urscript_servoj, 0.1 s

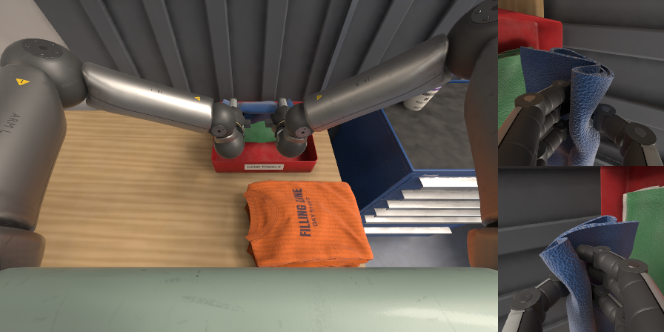R joints 105 18 -135 111 -41 -69 -8, 668 -106 1024, 93 0 -36, -36 0 -93, 6, tips 0 -11 147, 23 4 146, 0 13 147, -23 4 147. L joints 94 17 -119 106 -51 -73 -12, 665 49 1023, 93 0 -36, 36 1 93, 7, tips 0 13 146, 23 -3 146, 0 -12 147, -23 -3 146. Torso joints 795. Base. Head 0 57. Camera 126 0 1507, 54 0 -84, 0 -100 0
servoj([1.8297, 0.3109, -2.3559, 1.9298, -0.7083, -1.2004, -0.1348]) # right
rq_move(243) # right
set_thumb([0.000, -0.011, 0.147]) # right
set_index([0.023, 0.004, 0.146]) # right
set_middle([0.000, 0.013, 0.147]) # right
set_ring([-0.023, 0.004, 0.147]) # right
servoj([1.6348, 0.3001, -2.0711, 1.8444, -0.8934, -1.2655, -0.2028]) # left
rq_move(241) # left
set_thumb([0.000, 0.013, 0.146]) # left
set_index([0.023, -0.003, 0.146]) # left
set_middle([0.000, -0.012, 0.147]) # left
set_ring([-0.023, -0.003, 0.146]) # left
set_torso([0.795])
set_base([0.000, 0.000, 0.0000])
set_head([0.0003, 0.9996])

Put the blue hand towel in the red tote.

servoj([1.8660, 0.3202, -2.4137, 1.8826, -0.5559, -1.1083, -0.2438]) # right
rq_move(255) # right
set_thumb([0.000, 0.009, 0.138]) # right
set_index([0.023, -0.003, 0.143]) # right
set_middle([0.000, 0.003, 0.143]) # right
set_ring([-0.023, -0.003, 0.144]) # right
servoj([1.6680, 0.2586, -2.1019, 1.7649, -0.8308, -1.1664, -0.2372]) # left
rq_move(255) # left
set_thumb([0.000, -0.004, 0.139]) # left
set_index([0.023, 0.003, 0.144]) # left
set_middle([0.000, -0.003, 0.144]) # left
set_ring([-0.023, 0.003, 0.143]) # left
